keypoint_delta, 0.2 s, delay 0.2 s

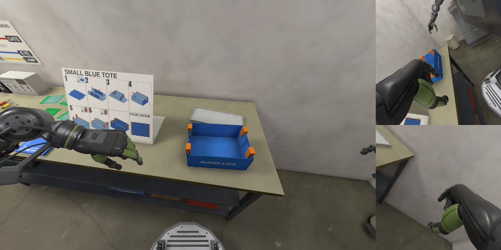R 603 399 212, 10 95 28, 9 -29 95, 40, tips 15 9 124, 15 84 125, 6 44 74, -10 41 66, -22 39 60. L -171 352 185, 25 97 2, -96 25 -8, 34, tips 15 -13 124, 15 -81 125, 7 -44 74, -10 -40 66, -21 -39 60. Base. Head 0 46. Camera 522, 0 72 70, 100 0 0

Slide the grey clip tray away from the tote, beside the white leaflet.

R500499500501500505500502495t530518499i502519497m499499515r500499507l501500501 L500500500496501500504499501t500501500i500499500m500500500r500500500l500500500 B500500500
